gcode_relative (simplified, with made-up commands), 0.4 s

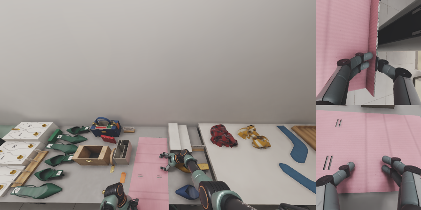R 432 -29 22, 9 70 -71, 99 -3 10, 60, tips 0 -39 146, 12 38 147, -12 38 147. L 136 137 23, -36 -39 -85, -92 3 38, 2, tips 0 17 144, 12 1 144, -12 -5 144. Base. Head 0 43. Camera 129 0 925, 73 0 -68, 0 -100 0

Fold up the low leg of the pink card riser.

T1 G91 G1 X0.0 Y0.0 Z0.0 A0.0 B0.0 C0.0 S59.5
T2 G91 G1 X9.1 Y0.0 Z-2.3 A-3.2 B16.1 C2.7 S0.3
T2 M100 (thumb) 0.0 -1.5 -1.0
T2 M100 (middle) 0.0 -1.5 0.2
